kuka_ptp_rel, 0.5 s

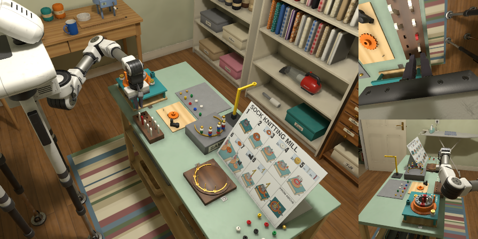R joints -46 99 72 131 71 98 0, 556 -121 126, -1 1 -100, -100 -4 1, 12. Torso joints 546. Base. Camera 179 -1167 1083, 36 62 -69, 86 -50 0

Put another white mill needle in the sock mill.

PTP_REL {A1 0.81, A2 -0.87, A3 2.28, A4 1.14, A5 2.12, A6 -1.26, A7 0.17}
